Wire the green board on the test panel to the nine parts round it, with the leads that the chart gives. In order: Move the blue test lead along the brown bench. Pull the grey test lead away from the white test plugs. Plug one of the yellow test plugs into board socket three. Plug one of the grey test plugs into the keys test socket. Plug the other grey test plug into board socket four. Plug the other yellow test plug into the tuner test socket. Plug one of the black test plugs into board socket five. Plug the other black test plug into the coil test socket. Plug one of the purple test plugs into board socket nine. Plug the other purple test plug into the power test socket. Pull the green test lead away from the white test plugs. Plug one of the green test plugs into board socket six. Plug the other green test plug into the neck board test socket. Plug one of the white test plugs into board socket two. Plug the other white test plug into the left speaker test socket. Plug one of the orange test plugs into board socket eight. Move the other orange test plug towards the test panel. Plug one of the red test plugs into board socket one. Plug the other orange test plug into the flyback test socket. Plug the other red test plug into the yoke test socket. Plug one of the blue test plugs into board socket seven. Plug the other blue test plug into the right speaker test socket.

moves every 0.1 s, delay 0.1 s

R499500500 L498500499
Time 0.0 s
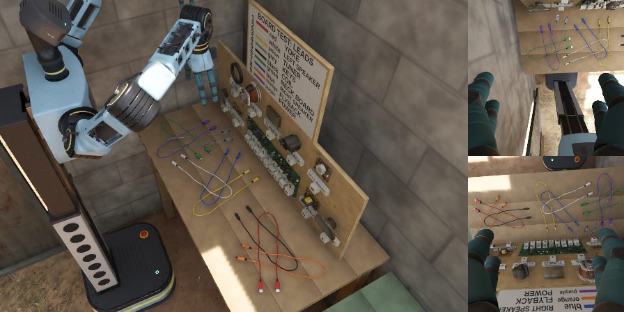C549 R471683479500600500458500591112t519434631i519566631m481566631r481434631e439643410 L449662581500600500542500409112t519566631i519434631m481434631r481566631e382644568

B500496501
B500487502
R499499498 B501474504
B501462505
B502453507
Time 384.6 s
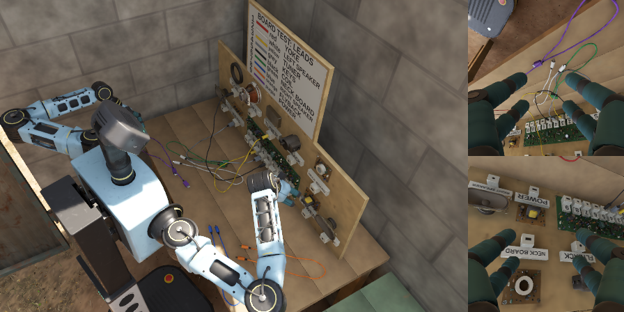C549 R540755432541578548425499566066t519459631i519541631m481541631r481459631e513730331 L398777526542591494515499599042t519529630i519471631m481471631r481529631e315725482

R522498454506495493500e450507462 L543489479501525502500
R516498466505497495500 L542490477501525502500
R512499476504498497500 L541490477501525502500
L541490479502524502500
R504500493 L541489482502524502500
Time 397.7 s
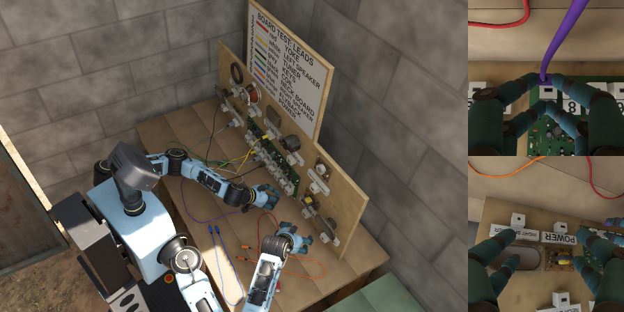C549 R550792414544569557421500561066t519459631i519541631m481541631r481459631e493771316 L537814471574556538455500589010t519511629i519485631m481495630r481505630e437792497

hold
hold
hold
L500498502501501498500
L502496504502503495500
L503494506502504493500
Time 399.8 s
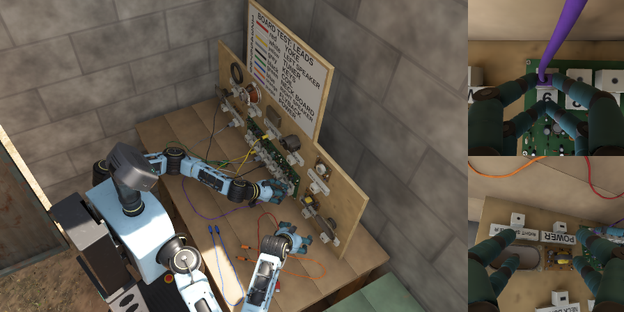C549 R550792414544569558421500561066t519459631i519541631m481541631r481459631e493771316 L546811476584543534462503592010t519512629i519486630m481495630r481505630e436793499

L503500503501500499500t499475486i500538474
L500500501
L497500499
L496500499
L496500499
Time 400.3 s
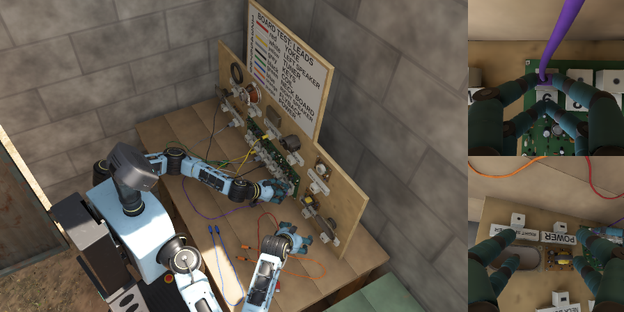C549 R550792414544569558421499561066t519459631i519541631m481541631r481459631e493771316 L546811476584543534462502592010t519512629i519486630m481495630r481505630e436793499

L496499499
hold
hold
hold
Rt500511500i500489500m500489500r500511500 Lt500487494i500522489m500520488r500480488
Rt500508500i500489499m500489499r500512499 Lt501500500i500501500m500499500r500499500
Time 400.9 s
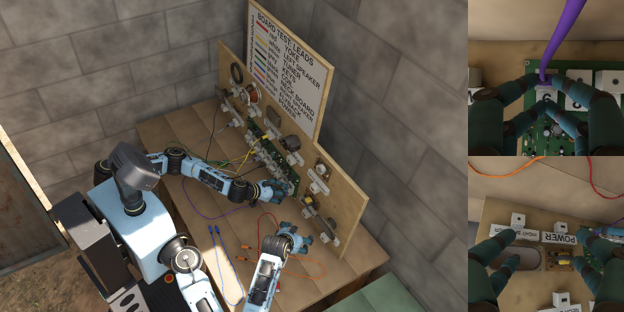C549 R550792414544569557421499561066t519459631i519541631m481541631r481459631e493771316 L546812476584542534462502592010t518512629i519485630m481495630r481505630e435793500

Rt500504500i500496500m500496500r500504500 Lt500502500i500498500m500498500r500502500
Rt500501500i500498500m500498500r500502500 Lt500504500i500496500m500496500r500504500
Rt500513497i500482496m500482496r500518496 Lt500511500i500490499m500485500r500515500
Rt500504500i500497500m500497500r500503500 Lt500517501i500485500m500481501r500519501
Rt500509499i500486498m500486498r500513498 Lt500511501i500491500m500483501r500517501
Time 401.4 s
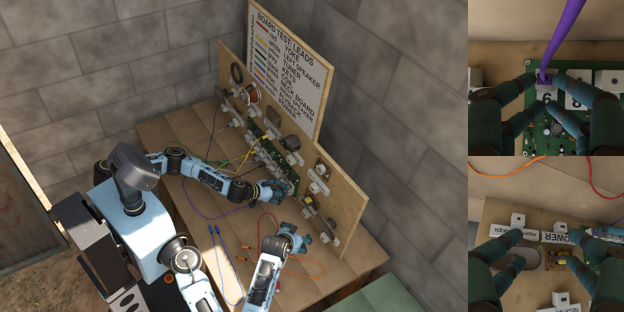C549 R550792414544569558421500561045t519469630i519530631m481530631r481470631e493771316 L545811476584542534462502592021t519517630i519480631m481489630r481510630e435793500

Rt500496502i500506502m500506502r500494502 Li500496500m500490500r500511500
Ri500505501
Rt500495501m500508501
Ri500504500m500504500r500496500 Lm500499500r500501500
Lm500499500
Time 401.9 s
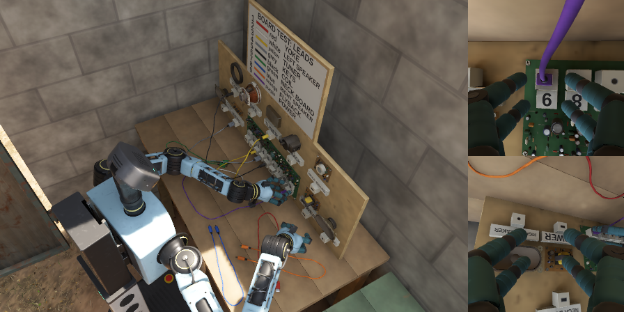C549 R550792414544569558421499561040t519471631i519527631m481527631r481473631e493771316 L545811476584542534462502592041t519528631i519471631m481473631r481527631e435793500

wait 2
L497498499
L493497497
R497499502 L487494494
R495500505499499500500 L480490491
R492500511 L471486489
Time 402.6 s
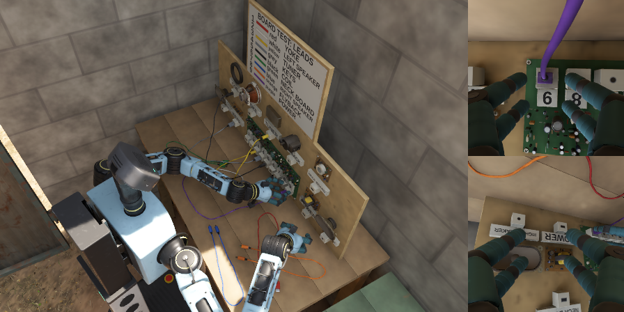C549 R550792414544569558421499561044t519470631i519530631m481530631r481470631e493771316 L544811475584542534462502592040t519528631i519471631m481472631r481528631e435793500

R490502519498498501500 L461483491500499501500
R486503530497497502500 L452483496e483498522
R480504540496496503500 L444485503499498502500
R474505548495496503500 L439486510499498503500
R467505554495495503500 L435488516499498504500
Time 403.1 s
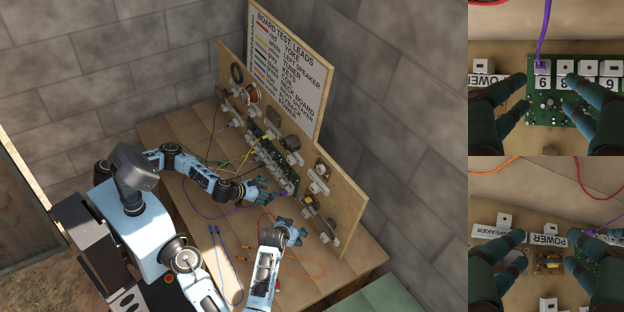C549 R546794422541572557419500558044t519470631i519530631m481530631r481470631e500770320 L529805473584543534461502592040t519528631i519472631m481472631r481528631e429793507

R460506556495495503500 L434489521499498504500
R454505556495495503500 L434490526499497504500
R448506555495495503500e542494563 L438490532499497504500
R442506552495495503500 L442491538499497505500
R438506547495495503500 L449492545498497505500
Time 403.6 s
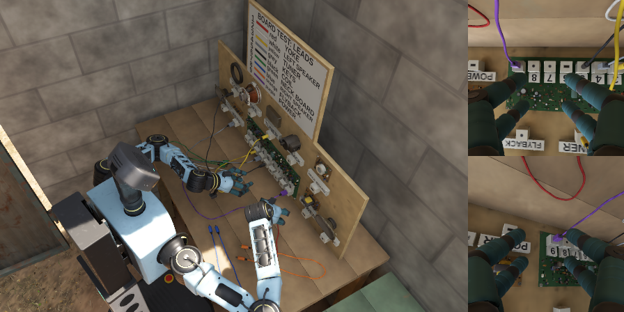C549 R534796441534577554416500554044t519470631i519530631m481530631r481470631e519768339 L507801480581547535460502591040t519528631i519472631m481472631r481528631e414793520

R434506541494495503500 L457492551498496505500
R433506535495495503500 L463493557498496505500
R432506528495495503500e511490569 L467493561498496506500e439482516
R434506524495495503500 L467493564498497506500e435479512
R436506521494495503500 L464492564498497505500e431476507
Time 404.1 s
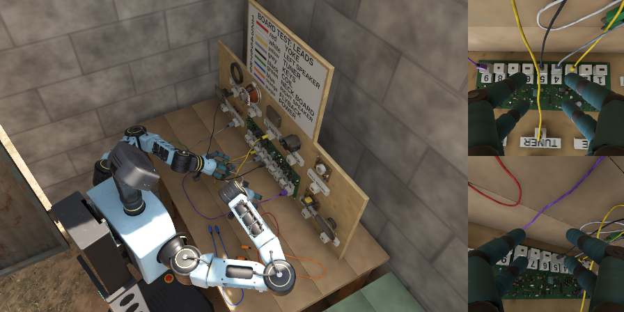C549 R507799460527582550412500548044t519470631i519530631m481530631r481470631e529765367 L488799501576554537456501590040t519528631i519472631m481472631r481528631e391790529

R440506524494495503500 L459491563498497505500e428477501
R444506531494495503500 L453491561498497504500
R447507536494495503500 L448492557498497505500
R449507539494495503500 L444492553498497505500
R449507541495495503500 L443492548498497505500
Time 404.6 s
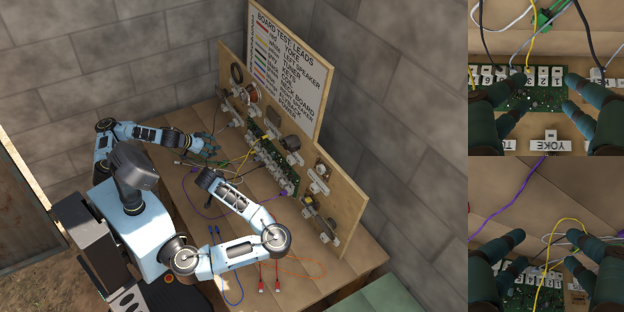C549 R484802471521587544409501543044t519470631i519530631m481530631r481470631e527762394 L472796525571560538452501588040t519528631i519472631m481472631r481528631e363780529

R449506541495495503500 L442492544498496504500
R449506541495495503500 L445492543498496505500
R449507541495494503500 L448492546498497505500
R450507541495494503500e458498548 L454492547498497505500
R450507541496495503500e456500544 L460493545498498504500
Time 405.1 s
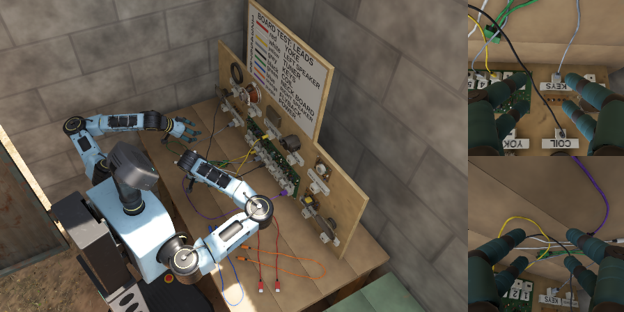C549 R464804487516592537407501537044t519470631i519530631m481530631r481470631e514761419 L450794544565566539449500586040t519528631i519472631m481472631r481528631e339769518

R454506538496495502500e455500539 L468493538498498503500
R458505534497496502500 L476495528
R467504527497496502500 L485496517
R476503520 L492497509500499501500
R485501512 L497498503
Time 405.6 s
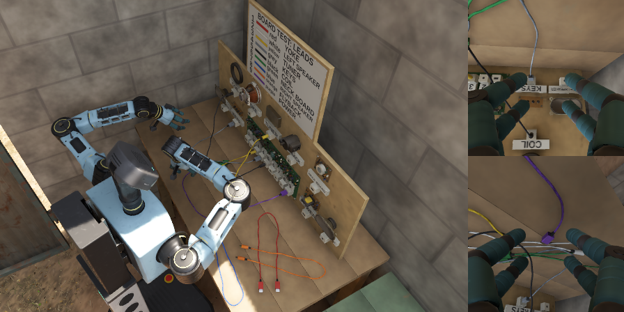C549 R446807502511594531405501531044t519470631i519530631m481530631r481470631e497761434 L438792559561569538447500585040t519528631i519472631m481472631r481528631e333765512

hold
hold
hold
hold
hold
hold
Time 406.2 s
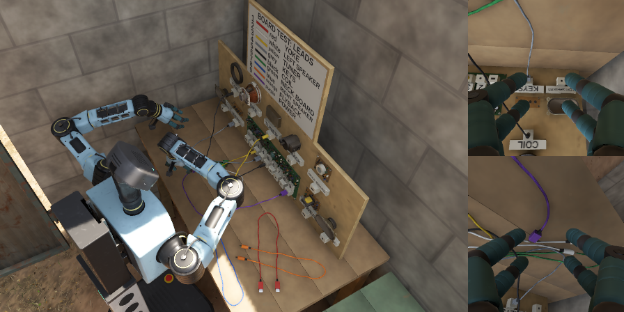C549 R442808505510595531404500530044t519470631i519530631m481530631r481470631e493762437 L437792560561569539446500584040t519528631i519472631m481472631r481528631e333765512

hold
R501499498 L501499498
hold
hold
R501500499
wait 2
R501499498
R502499497 B500502500
R503499496 B499504500
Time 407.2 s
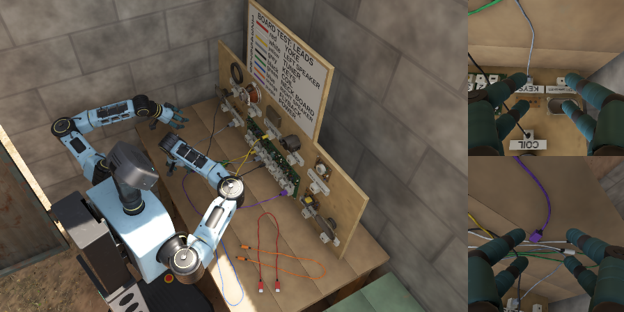C549 R443808505510595531404500530044t519470631i519530631m481530631r481470631e494762436 L437792560561569539446500584040t519528631i519472631m481472631r481528631e333765512

R505499495 B499506500
R507499493 B498508500
R510499491 B498510501
R512500490 B498512501
R514500489 B498513500
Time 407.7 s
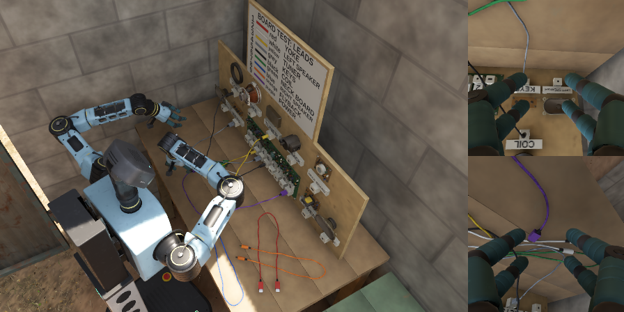C549 R442808506510594531404500529044t519470631i519530631m481530631r481470631e493762437 L434792562561569539446500584040t519528631i519472631m481472631r481528631e330765514

R516500488 B497514500
R517499487 B497515501
R517499486 B497516501
R517499486 B497516500
R518500486 B497516500
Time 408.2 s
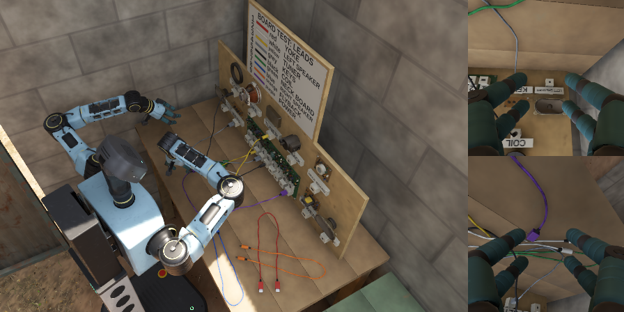C549 R442808506509594532404500529044t519470631i519530631m481530631r481470631e493762438 L428792566561569539446500584040t519528631i519472631m481472631r481528631e324765519

R518499485 B497516501
R518500486 B497516501
R517500486 B497515501
R516500487e513498487 B497514500
R515499488 B498512500
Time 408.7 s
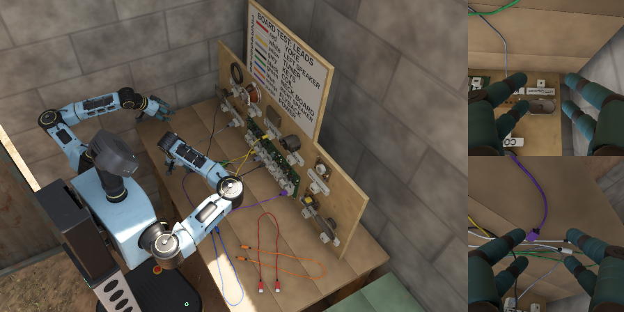C549 R441808506509594532404500529044t519470631i519530631m481530631r481470631e493763438 L420792572561569539446500584040t519528631i519472631m481472631r481528631e317765524

R513499489 B498511500
R512499490 B498509501
R509500492 B498508500
R507499493 B499506500
hold
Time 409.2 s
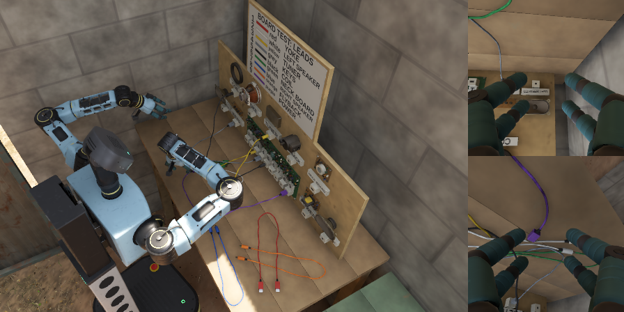C549 R442808506509594531404500529044t519470631i519530631m481530631r481470631e493763436 L416792575561569539446500584040t519528631i519472631m481472631r481528631e312764527

R503500497
hold
hold
hold
hold
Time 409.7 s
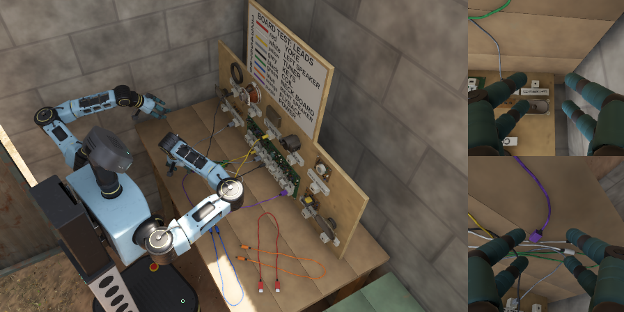C549 R443808505509595531404500529044t519470631i519530631m481530631r481470631e493763436 L416792575560569539446500584040t519528631i519472631m481472631r481528631e311764527

R501500500501501500500t500505500i500495500m500495500r500505500
R502501500503503499500
R503504502506506498500t500505500i500495500m500495500
R504506504509509497500t500505500i500495500m500495500r500505500
R506508507512512495500t500504500i500495500m500495500r500505500
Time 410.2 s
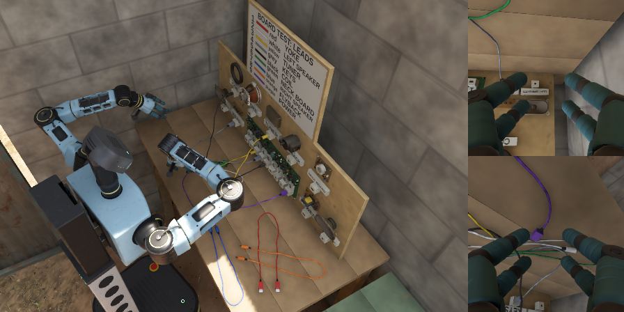C549 R443808506511594533405500531035t519475631i519526631m481526631r481474631e493763436 L416792575560569539446500584040t519528631i519472631m481472631r481528631e311764527

R507510508515514494500t500507498i500490497m500489497r500510497
R507511509516516493500t500502500i500498500m500498500r500502500
R507512509516517492500
R507512509516517491500t500498501
R508512510515517490500
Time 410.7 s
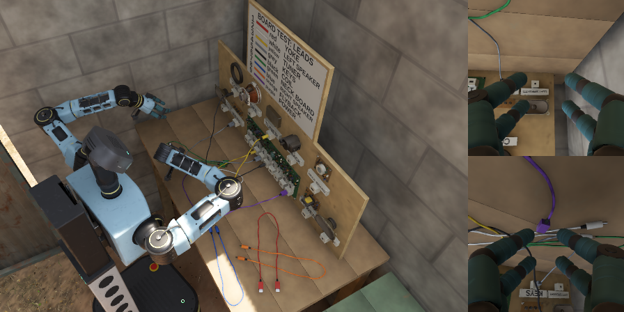C549 R446813510528584547414500551025t519480631i519520631m481520631r481480630e492764437 L416792575560569539446500584040t519528631i519472631m481472631r481528631e311764527

R507513510515517489500
R507513510514517489500
R506513510514517488500
R505513510513516488500
R505513509512514489500
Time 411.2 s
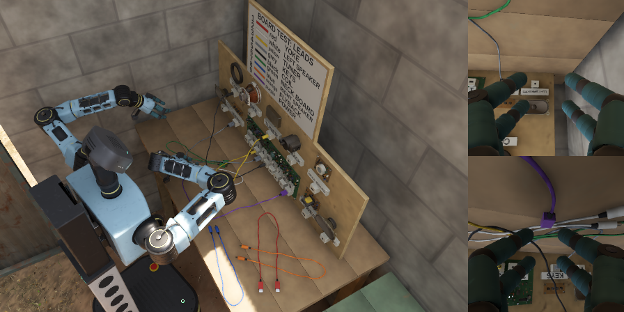C549 R450818515551568552428500569026t519479631i519521631m481521631r481479631e486766444 L416792575560570539446500584040t519528631i519472631m481472631r481528631e311765527

R504513508510512490500
R504513505507509493500
R503513503504506495500
R502510501
R501507500
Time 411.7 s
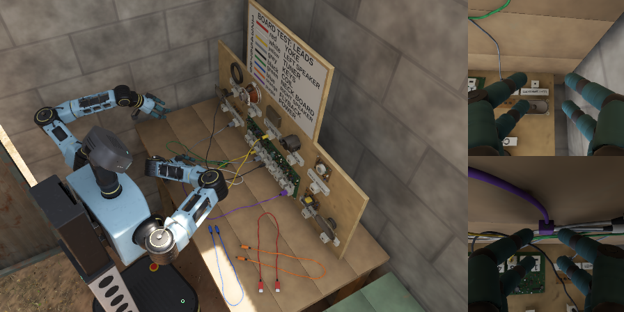C549 R452823518565556551438500579026t519479631i519521631m481521631r481479631e478769450 L416792575560569539446500584040t519528631i519472631m481472631r481528631e312765527

hold
R500502499
hold
R500500499
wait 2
R501499500t500505500i500495500m500495500r500504500
hold
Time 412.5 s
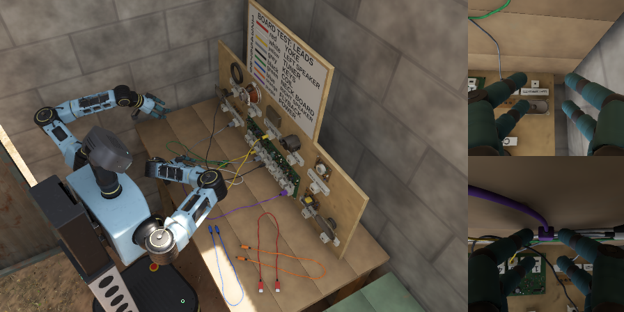C549 R452824518566556551439500579026t519479631i519521631m481521631r481479631e477771450 L416792575560569539446500584040t519528631i519472631m481472631r481528631e311765527

R502499500t500505500r500504500
Rt500505500i500495500m500495500r500504500
Rt500505500i500495500m500495500r500504500
Rt500503500i500500501m500495500r500504500
Rt500500499i500501499m500495500r500504500
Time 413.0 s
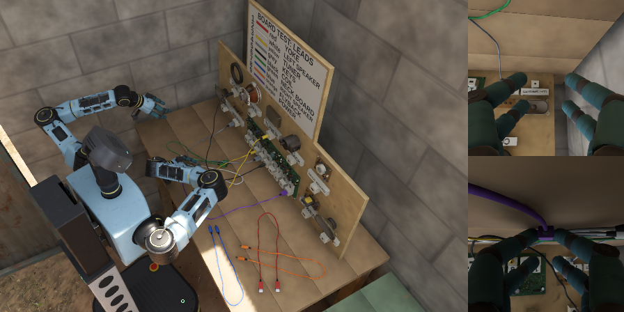C549 R452824518566556550439500579015t519485631i519516631m481515631r481484631e477771450 L416792575560569539446500584040t519528631i519472631m481472631r481528631e311765527

Ri500500499m500495500r500504500
Rm500495500r500504500
Rm500495500r500504500
Rm500496500r500504500
Rm500497500r500504500
